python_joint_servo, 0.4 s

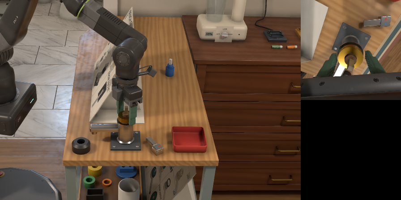R joints 12 42 74 1 64 -55, 589 -165 106, 0 0 -100, 68 -73 0, 62. Torso joints 436. Base. Camera 833 -1473 1031, -11 83 -54, 99 16 5
arm.servo_j([0.212, 0.736, 1.284, 0.011, 1.122, -0.966])
arm.gripper.move(0.062)
torso.move(0.436)
base.move(0.000, 0.000, 0.000)

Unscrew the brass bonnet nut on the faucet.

arm.servo_j([0.213, 0.735, 1.285, 0.014, 1.120, -0.022])
